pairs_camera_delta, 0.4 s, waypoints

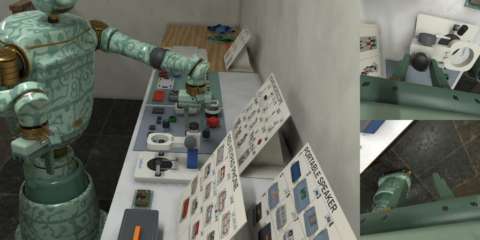R -354 143 1013, -3 90 44, -45 38 -81, 53. L 50 15 1401, -2 89 45, -100 -6 7, 42. Base. Camera 826, 3 -90 -44

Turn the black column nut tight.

R: position x=+0 y=+0 z=+0 grip=+1 | L: position x=+0 y=+0 z=+0 rotation rx=+1.7 ry=-47.3 rz=-23.5
